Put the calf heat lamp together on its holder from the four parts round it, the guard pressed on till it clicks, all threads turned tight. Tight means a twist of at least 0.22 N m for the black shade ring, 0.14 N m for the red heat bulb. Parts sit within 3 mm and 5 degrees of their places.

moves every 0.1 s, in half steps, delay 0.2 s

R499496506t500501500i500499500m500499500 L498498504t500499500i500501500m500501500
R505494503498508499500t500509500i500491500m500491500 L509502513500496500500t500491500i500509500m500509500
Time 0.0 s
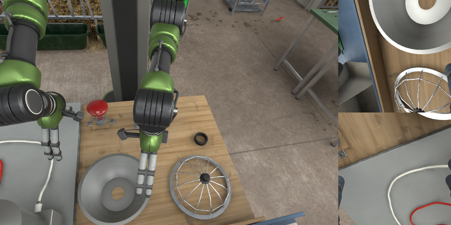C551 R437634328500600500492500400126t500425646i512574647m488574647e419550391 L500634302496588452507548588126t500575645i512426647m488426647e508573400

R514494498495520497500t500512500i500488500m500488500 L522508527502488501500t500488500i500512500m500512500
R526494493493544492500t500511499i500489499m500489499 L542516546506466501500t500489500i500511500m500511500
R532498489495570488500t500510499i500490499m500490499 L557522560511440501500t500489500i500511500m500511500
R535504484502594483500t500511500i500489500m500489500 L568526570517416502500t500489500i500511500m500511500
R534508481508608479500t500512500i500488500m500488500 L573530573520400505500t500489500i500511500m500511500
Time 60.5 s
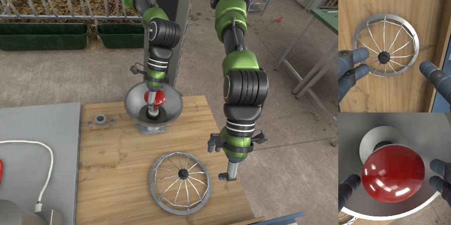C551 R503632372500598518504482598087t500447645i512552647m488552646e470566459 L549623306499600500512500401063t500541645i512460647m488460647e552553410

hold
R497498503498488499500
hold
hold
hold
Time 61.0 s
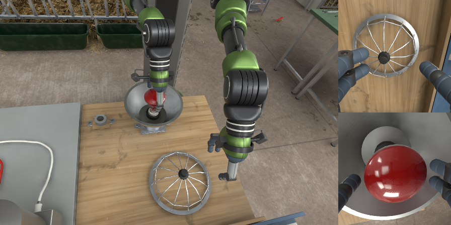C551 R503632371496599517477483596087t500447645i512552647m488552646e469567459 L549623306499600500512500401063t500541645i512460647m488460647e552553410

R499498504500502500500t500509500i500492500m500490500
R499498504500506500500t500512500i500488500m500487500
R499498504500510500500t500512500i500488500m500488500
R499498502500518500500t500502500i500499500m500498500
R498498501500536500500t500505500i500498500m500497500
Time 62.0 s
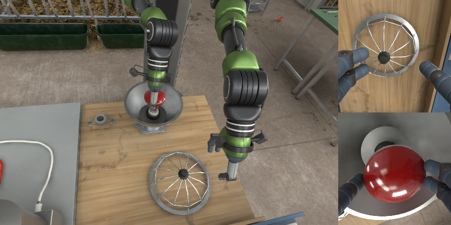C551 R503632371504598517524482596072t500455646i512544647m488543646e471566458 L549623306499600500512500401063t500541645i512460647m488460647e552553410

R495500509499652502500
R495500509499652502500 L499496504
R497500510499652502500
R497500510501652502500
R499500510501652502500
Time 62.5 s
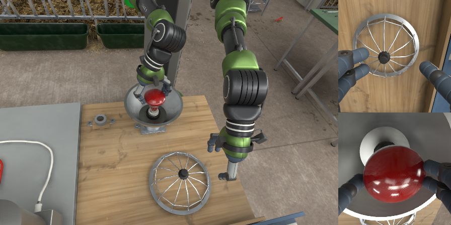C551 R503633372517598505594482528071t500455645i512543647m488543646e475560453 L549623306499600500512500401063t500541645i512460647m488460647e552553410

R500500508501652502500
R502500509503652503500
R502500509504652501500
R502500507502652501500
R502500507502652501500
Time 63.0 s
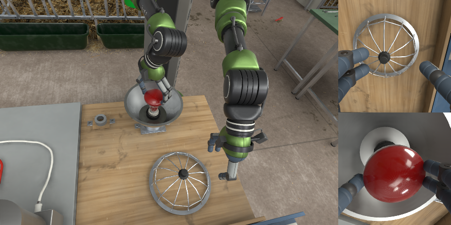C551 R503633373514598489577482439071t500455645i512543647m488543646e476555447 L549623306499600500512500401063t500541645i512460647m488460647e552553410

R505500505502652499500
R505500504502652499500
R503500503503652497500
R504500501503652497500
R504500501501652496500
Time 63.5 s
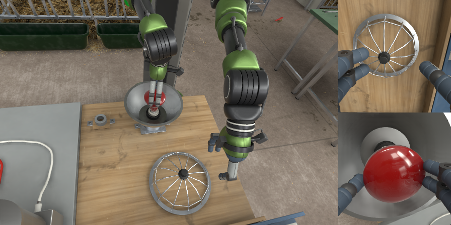C551 R504633373495598483475482405071t500455645i512543647m488543646e473554445 L550623306499600500512500401063t500541645i512460647m488460647e552553410

R502500499501652498500
R501500498501652498500
R501500498499652498500t500509500i500496500m500495500
R499500498499652498500
R499500498497652497500
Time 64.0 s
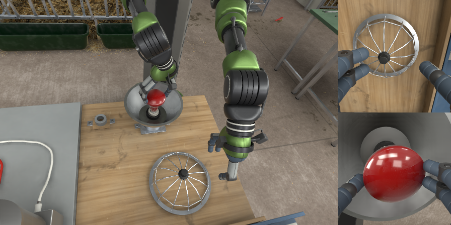C551 R504633372483598494408482465071t500455645i512543647m488543646e470560450 L550623306499600500512500401063t500541645i512460647m488460647e552553410

R496500499497652497500
R496500499497648497500
R496500499497628497500
R496500499496602499500
R498500501496564499500
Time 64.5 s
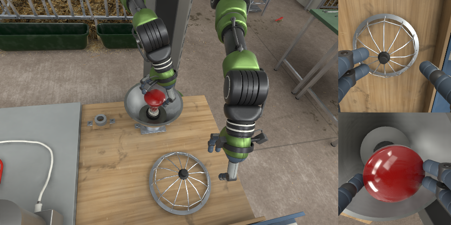C551 R504633372486598512424482562071t500454645i512543647m488542647e468566457 L550623306499600500512501401063t500541645i512460647m488460647e552553410

hold
R499500502498512499500t500507500i500497500m500496500
hold
hold
R497500503
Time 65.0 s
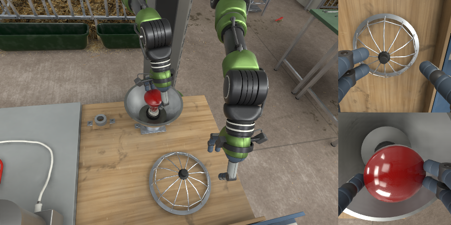C551 R504633371491598515451482586071t500455646i512544647m488543647e469567459 L549623306499600500512500401063t500541645i512460647m488460647e552553410

Rt500503500i500498500m500497500
R497500503498498499500t500499500i500499500m500499500
R499500504500492500500t500498500i500501500m500501500
R499500504500486500500t500497500i500503500m500503500
R499500504500468500500t500497500i500504500m500504500
R501500504499448498500t500494500i500507500m500507500
R500498506501418498500i500505500
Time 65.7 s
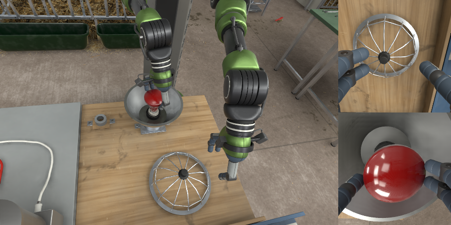C551 R504633371490598515445482582077t500452646i512547647m488546647e469566459 L549623306499600500512500401063t500541645i512460647m488460647e552553410

R500498508501390498500t500497500
R500496508500368500500
R500496506501356498500
R501496504501350498500
R501498504501348498500
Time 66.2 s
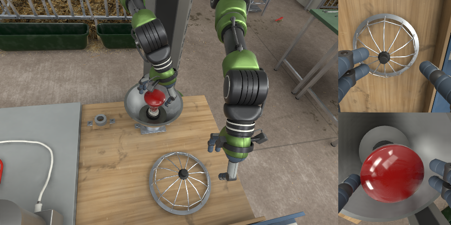C551 R503633372483598506407482533087t500448646i512551647m488551646e468565457 L549623306499600500512500401063t500541645i512460647m488460647e552553410

R498498506501348498500
R498498508501350498500
R496498507501350498500
R496496507501350498500
R496496505502350499500
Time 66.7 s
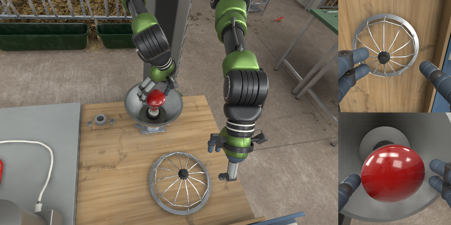C551 R503634372487598487433482428087t500448646i512551647m488551646e471558448 L549623306499600500512500401063t500541645i512460647m488460647e552553410

R496496505502350499500
R496496505502350501500
R495498505502350501500
R495498505502350501500
R495496503502350501500
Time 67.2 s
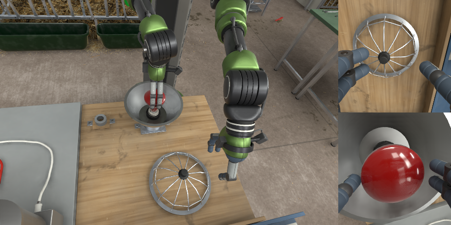C551 R503633372505598483528482406087t500448646i512551647m488551646e475553444 L549623306499600500512500401063t500541645i512460647m488460647e552553410

R495496503500350500500
R496498501500350500500
R496498501499350502500
R498498501499350502500
R498498501499348502500
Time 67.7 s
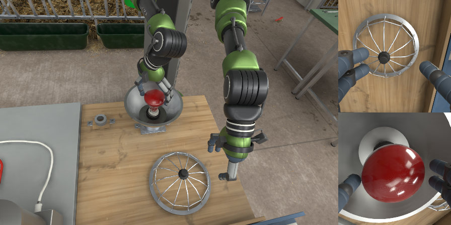C551 R503633372518598495593482468087t500448646i512551647m488551646e476555447 L549623306499600500512500401063t500541645i512460647m488460647e552553410

R498498501499348502500
R498498499498350499500
R500498500498350499500
R500498500498350499500
R502498501498350499500
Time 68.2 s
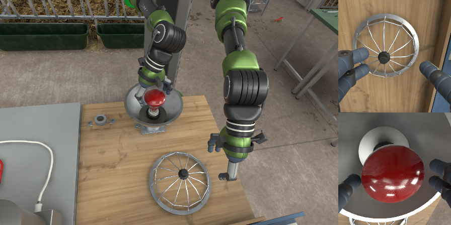C551 R503633372514598513574481565087t500448646i512551647m488551646e474562454 L549623306499600500512500401063t500541645i512460647m488460647e552553410

R502498501498362499500
R500498500498386499500
R500498500496420499500
R498498501496454499500
hold
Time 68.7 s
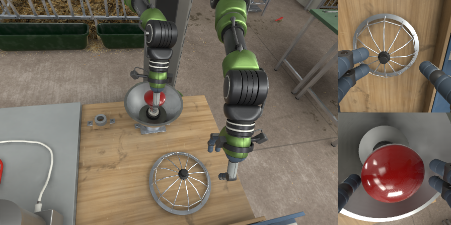C551 R504633372498598519490481598087t500448646i512551647m488551646e470566459 L549623306499600500512500401063t500541645i512460647m488460647e552553410

R497498503
hold
hold
R499498502500502500500t500504500i500496500m500495500
R499498504502504501500t500512500i500488500m500488500
R499498504500510500500m500488500
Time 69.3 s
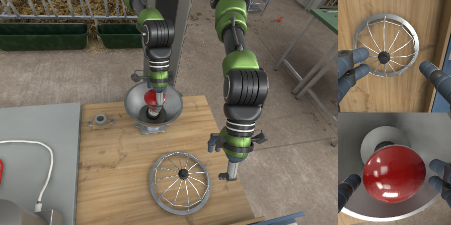C551 R503633371496599517477483596087t500448646i512551647m488551646e469567460 L549623306499600500512500401063t500541645i512460647m488460647e552553410

R497498503500518500500t500501500i500499500m500498500
R497500503500536500500t500503500i500499500m500499500
R495500503500560500500t500507500i500496500m500496500
R495500505500592500500t500509499i500495500m500495500
R495500505500622500500t500510499i500493500m500493500
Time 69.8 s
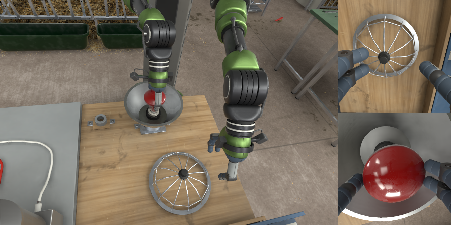C551 R503633371498598518489482598074t500454646i512545647m488544647e470567459 L549623306499600500512500401063t500541645i512460647m488460647e552553410

R494500507499640502500
R494500507499648502500
R496500507499652502500
R496500507499652502500
R495500509499652502500
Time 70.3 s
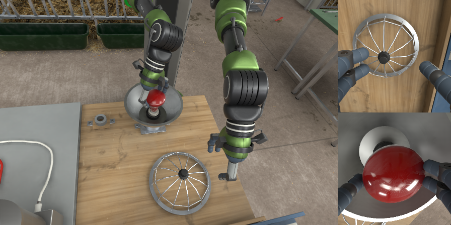C551 R503633372514598512574481564072t500454645i512544647m488543647e473563455 L549623306499600500512500401063t500541645i512460647m488460647e552553410

R498498508501652502500
R500500508501652502500
R500500508501652502500
R502498509501652502500
R502498509502652501500
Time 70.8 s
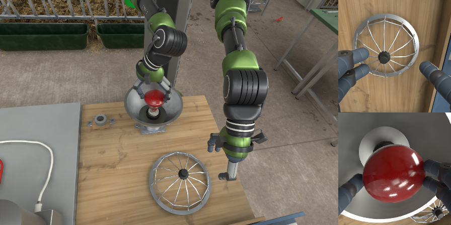C551 R503634372517598493592482466072t500454645i512544647m488543647e476556448 L549623306499600500512500401063t500541645i512460647m488460647e552553410

R502500507502652501500
R503500505502652499500
R503500505502652499500
R503498505502652499500
R503500503502652499500
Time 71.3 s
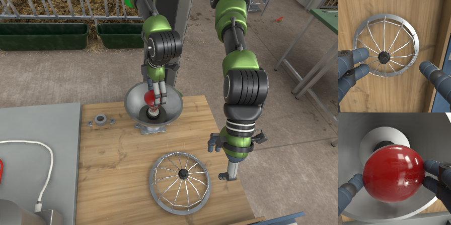C551 R503634373504598482526482405072t500454645i512544647m488543647e475553444 L549623306499600500512500401063t500541645i512460647m488460647e552553410

R504500501501652498500
R502500501501652496500
R502500501501652496500
R501500498499652496500
R501500498499652498500
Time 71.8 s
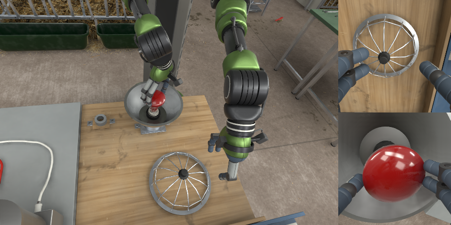C551 R504634372486598487431481430072t500454645i512543647m488543647e471557447 L550623306499600500512500401063t500541645i512460647m488460647e552553410

R499500498499654498500
R499500498499654498500
R496500499499652498500
R496500499496648499500
R496500499496628499500
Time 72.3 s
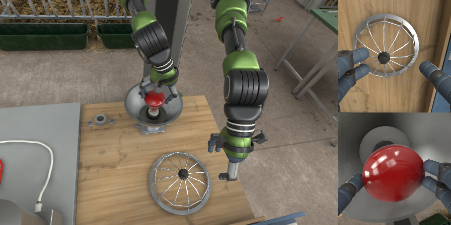C551 R504634372482598506406481527072t500454645i512543647m488543647e469563454 L550623306499600500512500401063t500541645i512460647m488460647e552553410

R498500499496602499500
R498500501496564499500
hold
hold
hold
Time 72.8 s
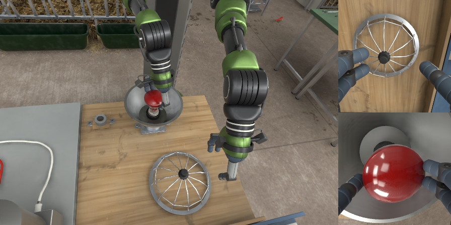C551 R504634372491598516449482584072t500454645i512543647m488543647e469566458 L549623306499600500512500401063t500541645i512460647m488460647e552553410

Rt500507500i500497500m500497500
hold
Rt500503500i500498500m500498500
R497498503498498499500t500500499i500499500m500499500
R499498504500492500500t500498500i500501500m500501500
R499498504501484498500t500497500i500503500m500503500
R499500504501468498500t500497500i500504500m500504500
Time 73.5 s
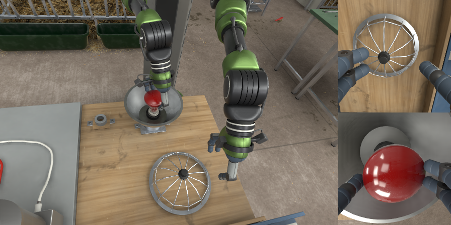C551 R504634372491598516451482585074t500453645i512544647m488544647e469567459 L549623306499600500512500401063t500541645i512460647m488460647e552553410

R499498504499448498500t500495500i500506500m500507500
R501498504498418499500i500505500
R500498506500388500500
R500498506500366500500
R500498506501354498500
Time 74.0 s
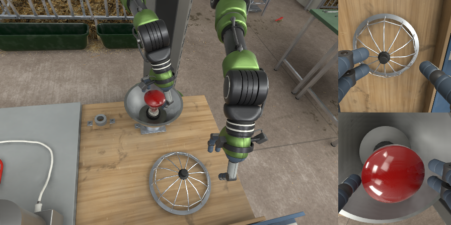C551 R503634372485598511421482558086t500447645i512551647m488551647e468566458 L549623306499600500512500401063t500541645i512460647m488460647e552553410

R501496504499350496500
R500498506501348496500
R498496506501348498500
R498496506501348498500
R498496506501348498500
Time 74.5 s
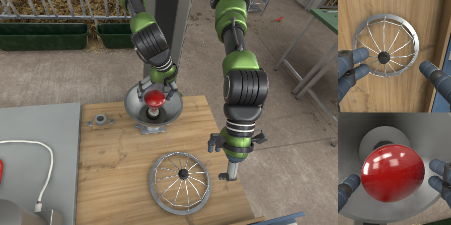C551 R503634372483598495406482471087t500447645i512551647m488551647e469562452 L549623306499600500512500401063t500541645i512460647m488460647e552553410

R496498505502348499500
R496498507502348499500
R494498507502348499500
R496496507502348499500
R495496505500348500500
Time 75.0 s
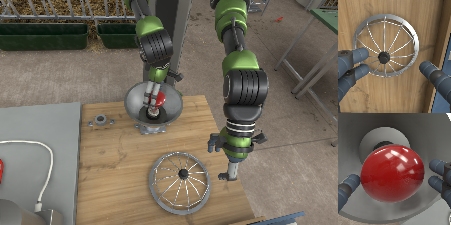C551 R503634372496598483480482404087t500447645i512551647m488551647e473554445 L549623306499600500512500401063t500541645i512460647m488460647e552553410

R495496505500348500500
R495496503500348500500
R496498501502348501500
R496498501499348502500
R496498501499348502500
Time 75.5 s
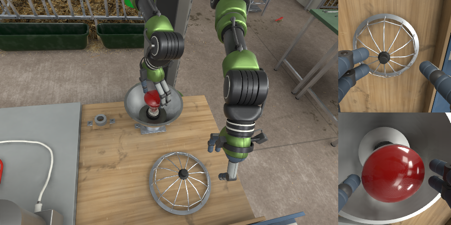C551 R503634372514598488574482435087t500447645i512551647m488551647e476553445 L549623306499600500512500401063t500541645i512460647m488460647e552553410

R498498501499348502500
R498498501499348502500
R498498499499348502500
R500498500498348499500
R500498500498348499500
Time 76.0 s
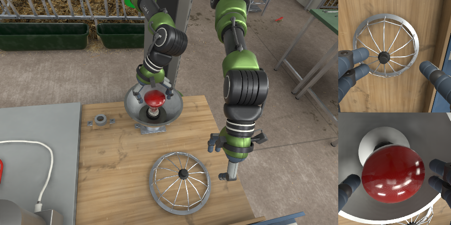C551 R503634372517598507593482533087t500447645i512551647m488551647e475559451 L549623306499600500512500401063t500541645i512460647m488460647e552553410

R500498500498362499500
R498498499498386499500
R500496500498420499500
R499498502498454499500
hold
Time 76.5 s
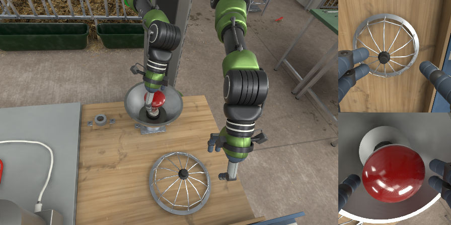C551 R503634371505598518526482595087t500447645i512551647m488551647e472565458 L549623306499600500512500401063t500541645i512460647m488460647e552553410

hold
hold
hold
R497498503500502500500t500505501i500497500m500496500
R497498503500504500500t500513501i500489500m500488500
R497498503500510500500t500513500i500489500m500488500
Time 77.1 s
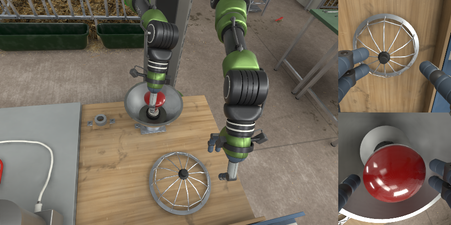C551 R503634371502598518513482598086t500448645i512551647m488550647e471566459 L549623306499600500512500401063t500541645i512460647m488460647e552553410

R497498503500516500500t500501500i500500499m500499500
R496500505500536500500t500502500i500500499m500499500
R496500505500560500500t500506500i500497500m500496500
R496500507500594500500t500508499i500495500m500494500
R496500507499622502500m500495500
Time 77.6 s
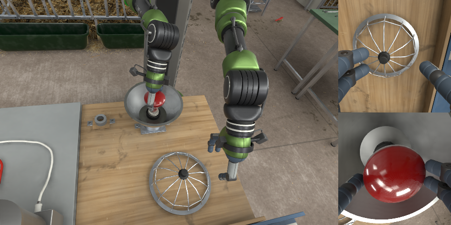C551 R503634371505598517525482595074t500454646i512545646m488545647e471566458 L549623306499600500512500401063t500541645i512460647m488460647e552553410

R496500507499640502500t500511499i500494500m500493500
R496498507499650502500
R496498507499652502500
R498498508499654502500
R498500508501652502500
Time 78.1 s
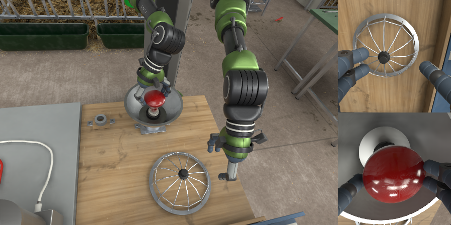C551 R503634372517598508589481542072t500454645i512544646m488543647e474562454 L549623306499600500512500401063t500541645i512460647m488460647e552553410

R500500508501652502500
R500498508501652502500
R502498509502654501500
R502498507502654501500
R503498505502654501500
